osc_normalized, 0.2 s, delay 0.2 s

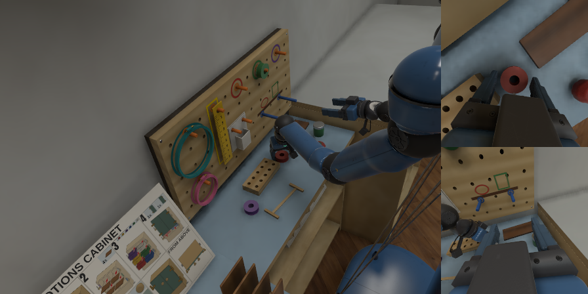R 432 -258 228, 96 -14 -24, -14 -99 0, 69. L 587 -127 31, 24 -25 -94, -72 -70 0, 70. Base. Camera 37 819 1016, 53 -56 -64, -80 -57 -17

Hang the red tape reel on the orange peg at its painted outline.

[0.000, 0.000, 0.000, 0.000, 0.000, 0.000, -0.46, 0.001, 0.001, -0.006, 0.000, 0.000, 0.000, -0.49, 0.000, 0.000, 0.000]
